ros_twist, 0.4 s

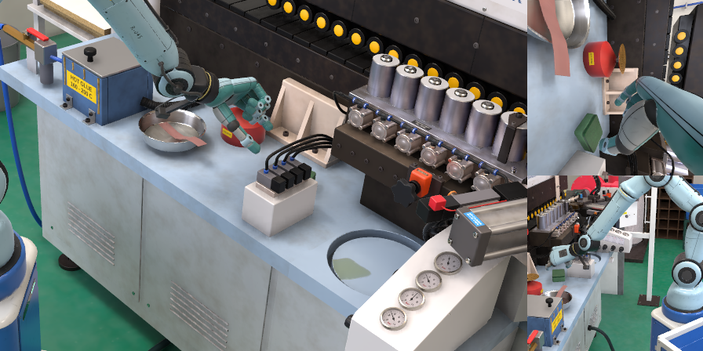R 767 362 753, 71 -21 -67, 29 96 1, 53, tips 17 7 148, 18 104 150, 7 52 88, -12 48 79, -25 46 71. Camera 652 -1227 1686, 7 84 -54, 99 -2 10

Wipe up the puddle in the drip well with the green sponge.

twist: {linear: {x: 0.073, y: -0.035, z: -0.067}, angular: {x: -0.01, y: 0.00, z: -0.21}}
gripper: {position: 0.053}
thumb: {thumb_x: 0.000, thumb_y: 0.000, thumb_z: 0.000}
index: {index_x: 0.000, index_y: 0.000, index_z: 0.000}
middle: {middle_x: 0.000, middle_y: 0.000, middle_z: 0.000}
ring: {ring_x: 0.000, ring_y: 0.000, ring_z: 0.000}
little: {little_x: 0.000, little_y: 0.000, little_z: 0.000}
